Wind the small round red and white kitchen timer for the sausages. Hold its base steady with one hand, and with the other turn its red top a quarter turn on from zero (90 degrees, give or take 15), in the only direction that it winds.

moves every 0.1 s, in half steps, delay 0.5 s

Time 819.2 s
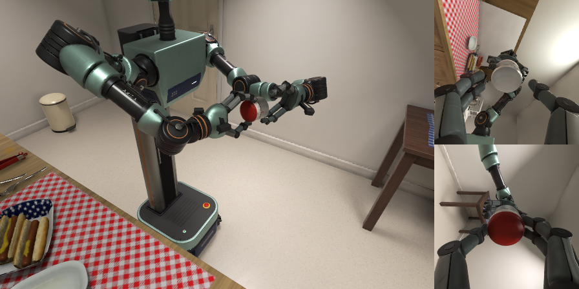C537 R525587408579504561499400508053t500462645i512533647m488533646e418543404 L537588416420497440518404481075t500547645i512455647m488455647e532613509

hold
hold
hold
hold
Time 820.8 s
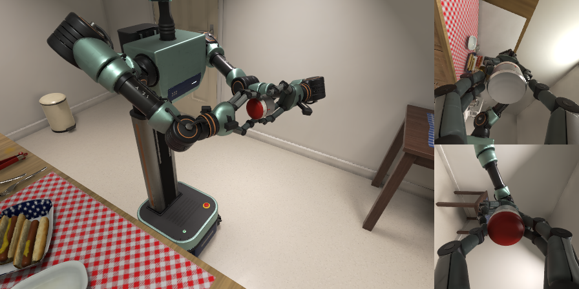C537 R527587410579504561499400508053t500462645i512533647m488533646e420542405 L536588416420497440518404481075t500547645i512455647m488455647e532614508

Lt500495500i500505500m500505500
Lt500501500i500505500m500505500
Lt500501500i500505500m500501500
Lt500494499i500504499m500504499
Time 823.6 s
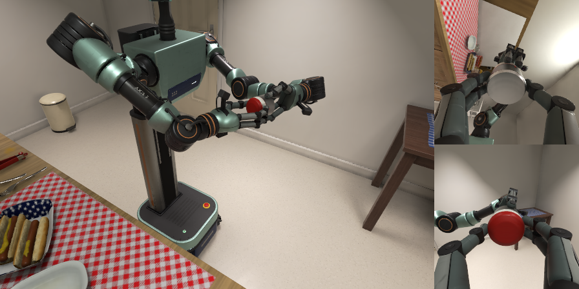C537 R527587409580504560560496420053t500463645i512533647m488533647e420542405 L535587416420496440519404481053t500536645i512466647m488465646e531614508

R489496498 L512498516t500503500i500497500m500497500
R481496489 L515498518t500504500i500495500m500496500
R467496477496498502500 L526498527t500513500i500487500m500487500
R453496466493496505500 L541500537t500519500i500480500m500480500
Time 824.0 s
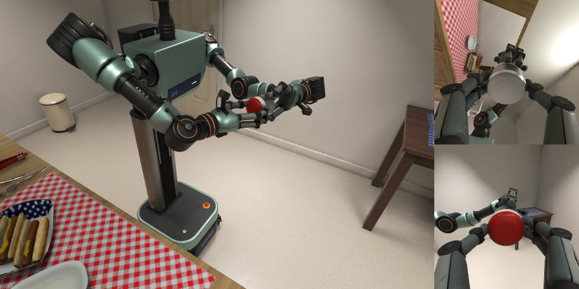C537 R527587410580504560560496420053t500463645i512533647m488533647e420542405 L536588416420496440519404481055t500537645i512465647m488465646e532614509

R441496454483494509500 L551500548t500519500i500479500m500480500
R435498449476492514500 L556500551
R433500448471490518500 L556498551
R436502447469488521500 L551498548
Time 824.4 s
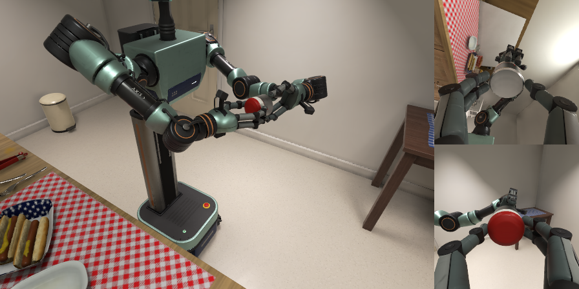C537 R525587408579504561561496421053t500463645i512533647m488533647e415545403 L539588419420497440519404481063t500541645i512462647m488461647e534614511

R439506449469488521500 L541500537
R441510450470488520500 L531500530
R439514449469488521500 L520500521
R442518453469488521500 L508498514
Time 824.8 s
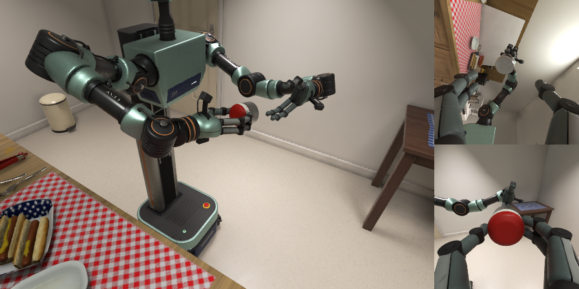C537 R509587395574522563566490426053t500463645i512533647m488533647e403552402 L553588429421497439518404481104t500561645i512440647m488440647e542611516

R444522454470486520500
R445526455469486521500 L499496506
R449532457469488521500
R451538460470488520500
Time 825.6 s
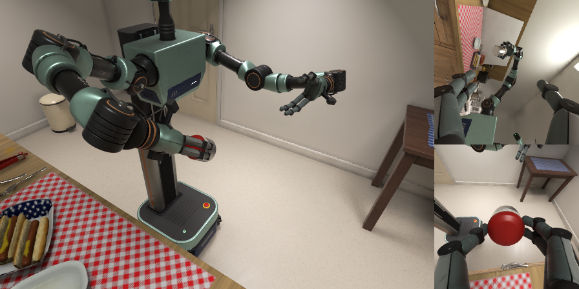C537 R485597373551567554581484443053t500463645i512533647m488533647e404550403 L561589435420497440518404481105t500562645i512439647m488439647e547607520

R467562474470488520500
R471566479470488520500
R475568483470490520500
R477572487469490521500i500480495
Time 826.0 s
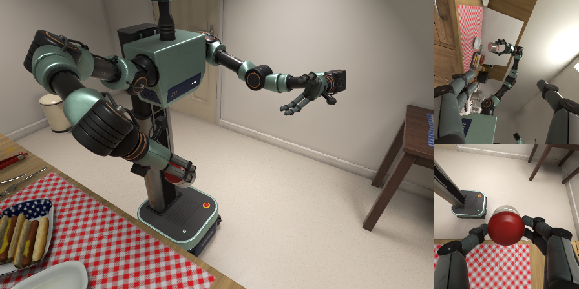C537 R474609363534584541588486454053t500463645i512533647m488533647e404551402 L561589435420497440518404481105t500562645i512439647m488439647e547607520

R481578489470490520500
R484586491472490516500
R488588493480492511500
R490584497489496507500
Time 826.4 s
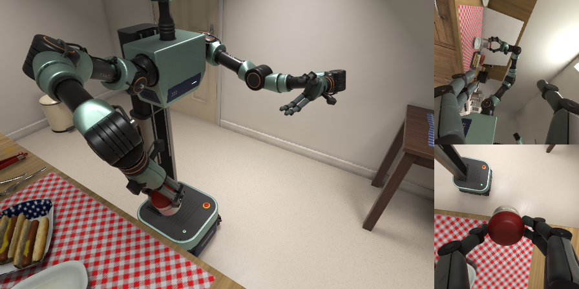C537 R467624356517596523593491465053t500463645i512533647m488533647e403554401 L561589435420497440518404481105t500562645i512439647m488439647e547607520

R493566500
R496548502
R498530503
R498518503
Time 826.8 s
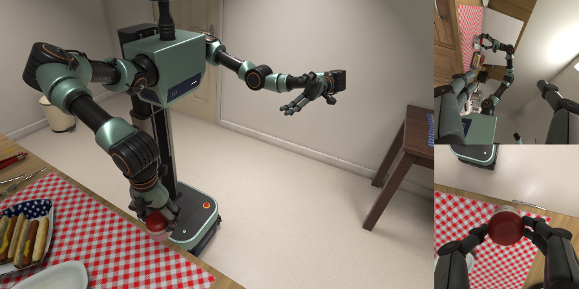C537 R463643353503600503596498474053t500463645i512533647m488533647e404558399 L561589435420497440518404481105t500562645i512439647m488439647e547607520

R498508503
R498502503
hold
hold
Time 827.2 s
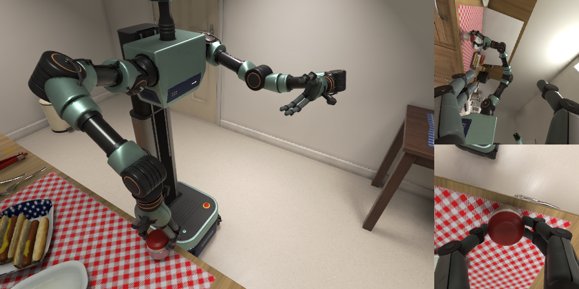C537 R462658352500600501597500475053t500463645i512533647m488533647e408561397 L561589435420497440518404481105t500562645i512439647m488439647e547607520

Rt500513498i500490498m500490498
Rt500499500i500499500m500499500
R497496505t500498500i500502500m500501500
R497492505t500498500i500503500m500503500
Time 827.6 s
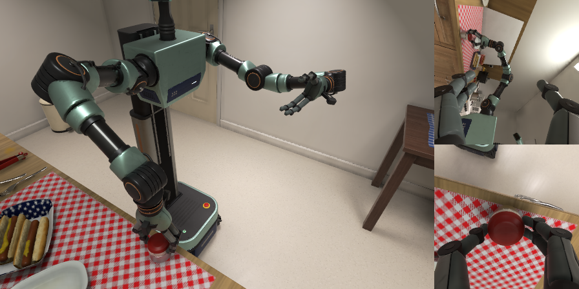C537 R462660352501600500597499475053t500463645i512533647m488533647e408561396 L561589436420497440518404481105t500562645i512439647m488439647e547607520

R498484503t500497500i500504500m500504500
R498470503t500493500i500510500m500510500 L497498505
R498450503t500485500i500517500m500517500
R498430503t500483500i500520500m500520500
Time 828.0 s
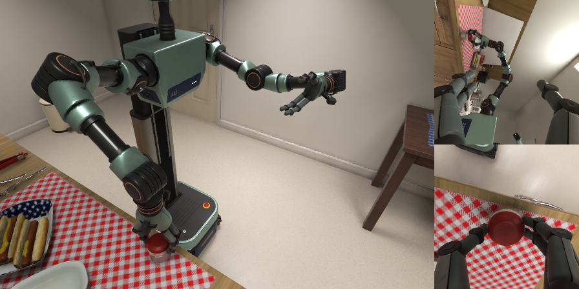C537 R462660352501600500597499475056t500461645i512534647m488534647e408561396 L561589436420497440518404481105t500562645i512439647m488439647e547607520

R498416503499500502500t500488500
R497412505
R497422505
R498438503m500501500
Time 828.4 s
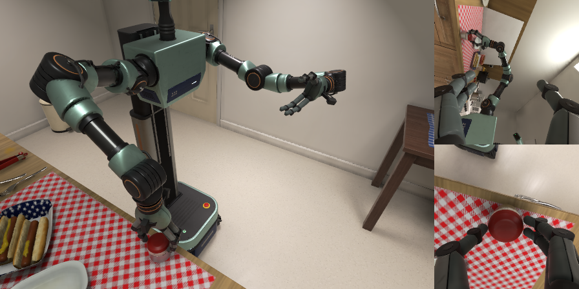C537 R462656352501600500597500475067t500456646i512540647m488540647e405560397 L561589435420497440518404481105t500562645i512439647m488439647e547607520

R498458503
R498476503
R498486503
hold
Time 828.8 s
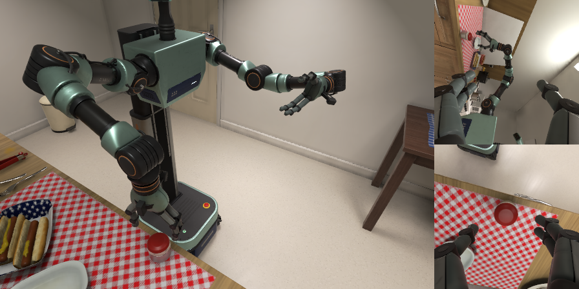C537 R462638352500600500597500475098t500442646i512557647m488557647e401555400 L561589436420497440518404481105t500562645i512439647m488439647e547607520

hold
R498498503
hold
hold
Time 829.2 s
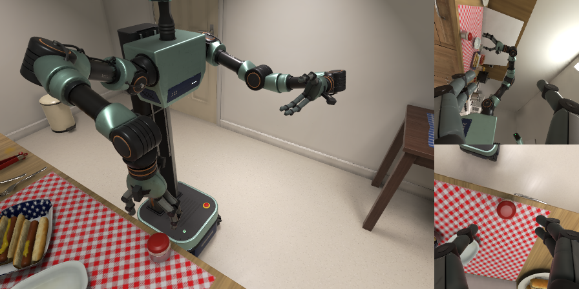C537 R462630352500600500597500475099t500442646i512557647m488558647e401553402 L561589436420497440518404481105t500562645i512439647m488439647e547607520

hold
hold
hold
hold
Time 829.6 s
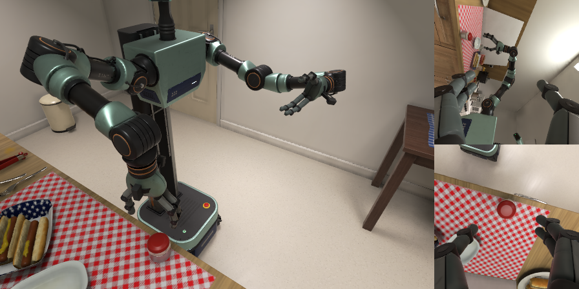C537 R462630352500600500597500475099t500441646i512557647m488558647e401553402 L561589435420497440518404481105t500562645i512439647m488439647e547607520

hold
hold
hold
hold
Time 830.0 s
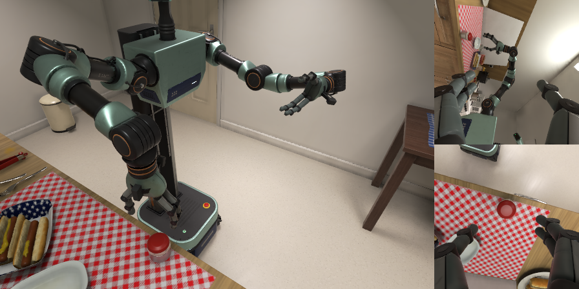C537 R462630352500600500597500475099t500441646i512557647m488558647e401553402 L561589435420497440518404481105t500562645i512439647m488439647e547607520

hold
hold
hold
hold
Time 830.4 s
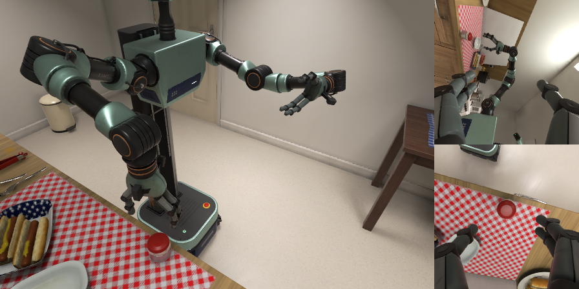C537 R462630352500600500597500475099t500441646i512557647m488558647e401553402 L561589435420497440518404481105t500562645i512439647m488439647e547607520

hold
hold
hold
hold
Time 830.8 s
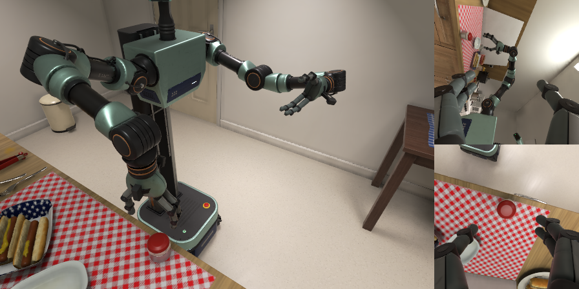C537 R462630352500600500597500475099t500441646i512557647m488558647e401553402 L561589435420497440518404481105t500562645i512439647m488439647e547607520

done
